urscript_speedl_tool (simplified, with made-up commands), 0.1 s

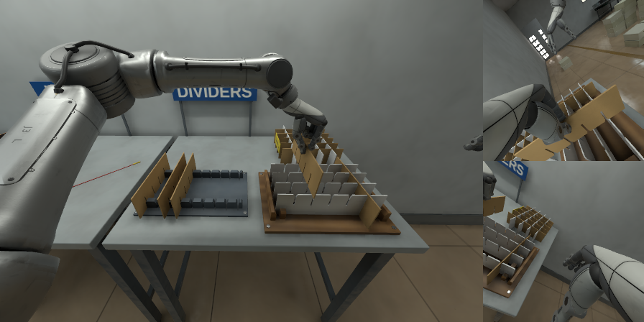R 511 188 286, 0 100 0, 15 0 99, 104, tips 9 -10 133, 25 112 135, 7 113 135, -11 113 131. L 184 251 440, 8 100 -1, -100 8 2, 0, tips 18 -44 133, 18 -56 135, 7 -49 68, -11 -47 60. Base. Head 9 33. Camera 438, 0 55 83, 100 0 0

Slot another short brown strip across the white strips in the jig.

right: speedl(in_tool([0.000, 0.000, 0.000, 0.00, 0.00, 0.00]), a=5)
right: rq_move(0)
right: set_thumb([0.000, 0.000, 0.000])
right: set_index([0.000, 0.000, 0.000])
right: set_middle([0.000, 0.000, 0.000])
right: set_ring([0.000, 0.000, 0.000])
left: speedl(in_tool([0.022, -0.242, 0.026, 0.04, -0.01, 0.00]), a=5)
left: rq_move(255)
left: set_thumb([0.000, 0.000, 0.000])
left: set_index([0.000, 0.000, 0.000])
left: set_middle([0.000, 0.000, 0.000])
left: set_ring([0.000, 0.000, 0.000])
set_base([0.000, 0.000, 0.00])
set_head([0.00, 0.00])
